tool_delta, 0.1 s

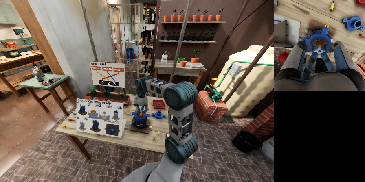R 32 573 526, 0 100 0, 81 0 -58, 21, tips 0 -19 157, 20 0 157, 0 21 157, -19 0 157. Base. Camera 782, 0 58 81, 100 0 0

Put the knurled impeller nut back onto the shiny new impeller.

R500500500500500500485t500507497i490500495m500489495r511500495
